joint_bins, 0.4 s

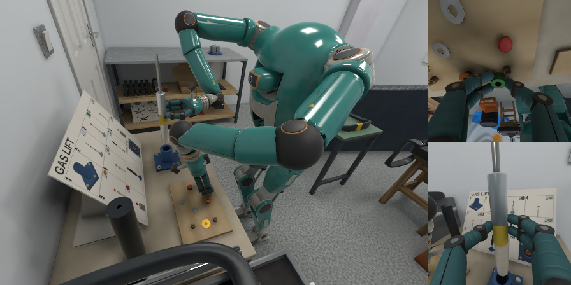R joints 113 29 -132 123 -15 -100 -126, 512 -14 219, 94 34 0, 34 -94 -1, 21, tips 0 -18 144, 12 20 146, -12 20 146. L joints 80 50 -80 91 -87 87 -46, 411 183 31, -34 8 -94, -23 -97 1, 17, tips 0 17 145, 12 -18 146, -12 -17 146. Torso joints 455. Base. Camera 583 610 559, -32 -74 -60, -94 34 7

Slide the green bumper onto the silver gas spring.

107 129 135 117 109 127 116 12 128 128 128 128 128 128 128 128 128 129 129 128 129 128 128 129 4 128 127 128 128 128 128 128 128 128 127 128 128 128
